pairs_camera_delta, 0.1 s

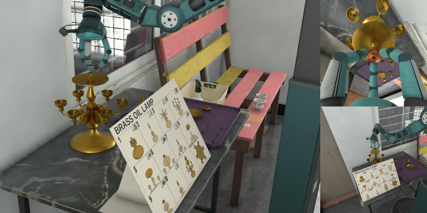R -224 -140 1374, -2 92 40, 14 -39 91, 30, tips 0 -23 151, 20 12 152, -20 12 152. Base. Camera 718, 3 -92 -40

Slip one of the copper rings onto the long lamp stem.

position x=+0 y=+0 z=+0 rotation rx=+0.0 ry=-0.2 rz=+0.4 grip=-15 thumb thumb_x=+0 thumb_y=+13 thumb_z=-6 index index_x=-17 index_y=-10 index_z=-9 middle middle_x=+18 middle_y=-10 middle_z=-10 | base forward=+0 left=+0 turn_left=+0.0
